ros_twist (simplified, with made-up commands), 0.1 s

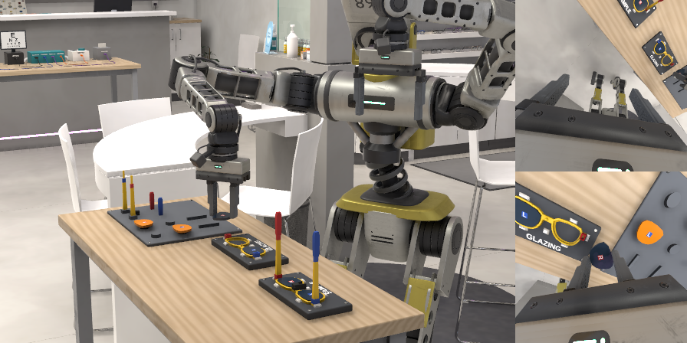R 450 -202 59, 0 0 -100, 12 -99 0, 39. L 437 174 311, 0 0 -100, 0 -100 0, 110. Camera 1989 790 583, -84 -49 -23, -51 86 0

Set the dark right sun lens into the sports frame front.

right_twist: {linear: {x: 0.086, y: 0.134, z: -0.024}, angular: {x: 0.01, y: 0.00, z: 1.60}}
right_gripper: {position: 0.037}
left_twist: {linear: {x: 0.000, y: 0.000, z: 0.000}, angular: {x: 0.00, y: 0.00, z: 0.00}}
left_gripper: {position: 0.110}
